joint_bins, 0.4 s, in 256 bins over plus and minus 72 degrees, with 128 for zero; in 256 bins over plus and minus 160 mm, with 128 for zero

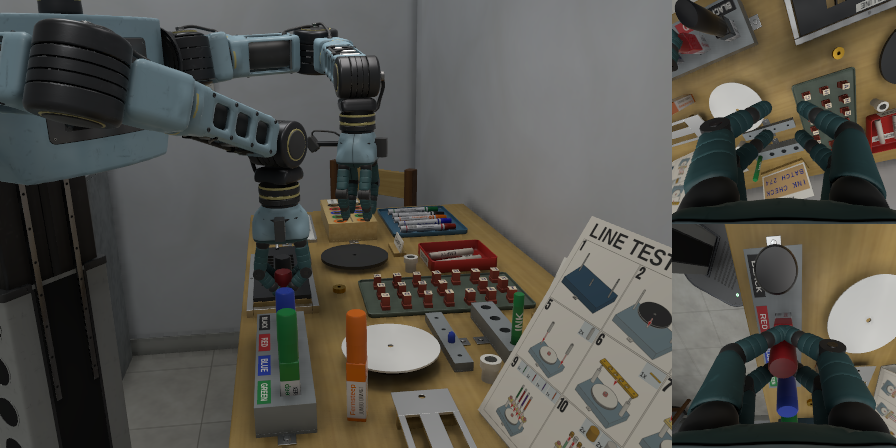R joints 92 2 -111 91 -89 69 -123, 384 67 134, 0 0 -100, 85 53 0, 0, tips 20 -3 127, 19 3 130, -19 2 130, -19 -4 130. L joints 98 66 -104 119 89 -82 -22, 417 255 214, 0 0 -100, -26 96 0, 25, tips 19 21 131, 19 -20 131, -19 -20 131, -19 21 131. Torso joints 775. Base. Camera 865 -627 487, -47 84 -29, 88 48 -2

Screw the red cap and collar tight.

129 128 127 128 129 127 213 0 128 128 129 128 128 128 128 128 128 128 128 128 128 128 128 128 128 128 128 58 128 128 128 128 128 128 128 128 128 128 128 128 129 128 128 128
